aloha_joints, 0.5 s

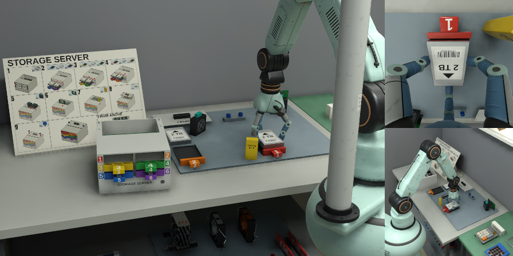R joints 16 32 119 3 25 -54, 406 -122 44, 0 0 -100, 81 58 0, 76, tips 0 -48 146, 39 23 146, -39 23 146. Torso joints 317. Base. Camera -543 1053 763, 67 -61 -43, -66 -75 2
[0.286, 0.566, 2.071, 0.048, 0.435, -0.947, 0.54, 0.000, -0.048, 0.146, 0.039, 0.023, 0.146, -0.039, 0.023, 0.146, 0.317, 0.000, 0.000, 0.000]

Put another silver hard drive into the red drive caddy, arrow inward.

[0.282, 0.602, 2.068, 0.053, 0.403, -0.949, 0.43, 0.000, -0.033, 0.144, 0.019, 0.010, 0.141, -0.020, 0.013, 0.141, 0.317, 0.000, 0.000, 0.000]
